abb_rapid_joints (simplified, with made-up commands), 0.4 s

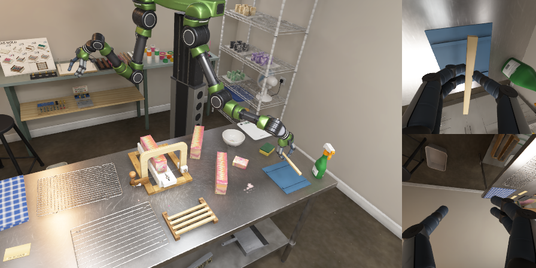R joints 5 10 136 -38 -101 -103, 548 -318 387, 64 0 -77, 0 100 0, 79, tips 0 -48 146, 12 48 147, -12 48 147. L joints 92 30 63 -45 -61 -110, -26 871 132, -13 22 -97, -83 51 23, 9, tips 0 14 144, 12 -13 146, -12 -12 147. Torso joints 816. Base. Camera 1222 1229 1078, -64 -51 -58, -66 74 8
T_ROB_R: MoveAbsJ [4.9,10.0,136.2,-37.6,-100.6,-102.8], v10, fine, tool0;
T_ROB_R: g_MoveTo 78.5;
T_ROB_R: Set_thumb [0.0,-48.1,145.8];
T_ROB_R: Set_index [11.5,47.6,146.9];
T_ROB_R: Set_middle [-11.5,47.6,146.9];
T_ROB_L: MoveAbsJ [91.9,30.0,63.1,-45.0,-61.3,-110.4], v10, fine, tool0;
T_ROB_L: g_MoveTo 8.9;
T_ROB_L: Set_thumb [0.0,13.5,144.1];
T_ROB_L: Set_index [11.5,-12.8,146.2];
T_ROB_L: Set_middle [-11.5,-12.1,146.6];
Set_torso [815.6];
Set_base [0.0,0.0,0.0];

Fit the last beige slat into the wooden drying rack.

T_ROB_R: MoveAbsJ [4.8,10.0,136.3,-37.6,-100.7,-102.8], v10, fine, tool0;
T_ROB_R: g_MoveTo 79.0;
T_ROB_R: Set_thumb [0.0,-48.3,145.8];
T_ROB_R: Set_index [11.5,47.9,146.9];
T_ROB_R: Set_middle [-11.5,47.9,146.9];
T_ROB_L: MoveAbsJ [80.5,18.8,80.9,-38.1,-61.5,-122.0], v400, fine, tool0;
T_ROB_L: g_MoveTo 0.0;
T_ROB_L: Set_thumb [0.0,1.5,139.1];
T_ROB_L: Set_index [11.5,-0.9,141.3];
T_ROB_L: Set_middle [-11.5,0.8,140.7];
